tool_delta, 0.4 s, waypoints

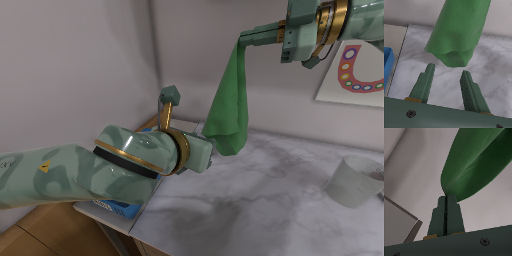R 121 -2 375, -87 16 47, -19 76 -62, 2. L 24 204 272, 45 44 78, 87 0 -50, 39. Base. Head -25 32. Camera 423, 0 53 85, 100 0 0

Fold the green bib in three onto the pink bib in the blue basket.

R503499500507509523501 L500500500 B500500500
